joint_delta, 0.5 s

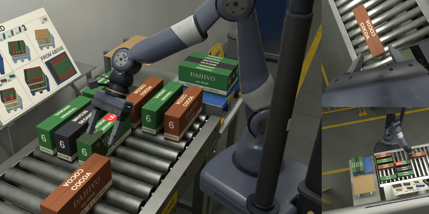R joints -41 25 94 38 49 -81, 348 389 1055, -8 54 -84, 99 17 1, 75. Torso joints 531. Base. Camera -423 886 1699, 62 -59 -52, -69 -73 0

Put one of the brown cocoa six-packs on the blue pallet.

R413593388510523497500 B500500500
